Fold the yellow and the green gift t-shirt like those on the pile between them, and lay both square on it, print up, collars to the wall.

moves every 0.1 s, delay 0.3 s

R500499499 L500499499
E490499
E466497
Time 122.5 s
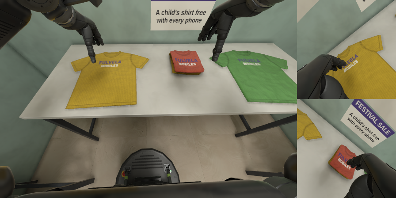C557 R551545329500600500497500600096t515488623i521606624m504606625r487607622l472604602e618529277 L452556343500600500503500400096t515512623i521394624m504394625r487393622l472396602e388539284 E497548

E433495
E402493
E382491
E378491
E390492
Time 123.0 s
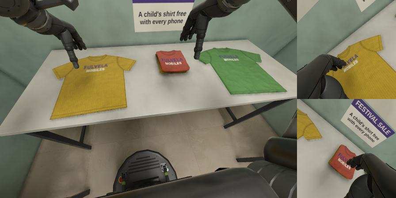C556 R526545338500600500474500597096t515488623i521606624m504606625r487607622l472604602e604529303 L427557329500600500526500403096t515512623i521394624m504394625r487393622l472396602e379540256 E484547

E418494
hold
hold
hold
hold
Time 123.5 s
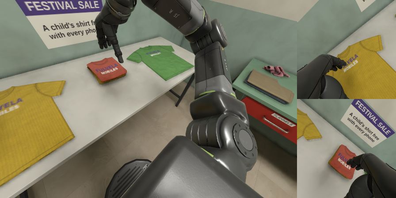C550 R467547335500600500428500569096t515488623i521606624m504606625r487607622l472604602e551531346 L386558276500600500572500431096t515512623i521394624m504394625r487393622l472396602e382541189 E453545

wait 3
E504500
E521501
E548502
E581503
E610504
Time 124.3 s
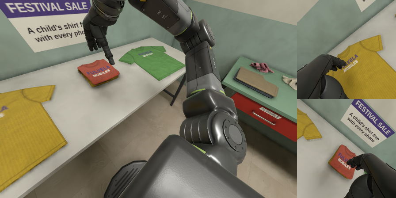C550 R467547335500600500428500569096t515488623i521606624m504606625r487607622l472604602e551531346 L386558276500600500572500431096t515512623i521394624m504394625r487393622l472396602e382541189 E453545

E633505
E648506
E653506
E648506
E632505
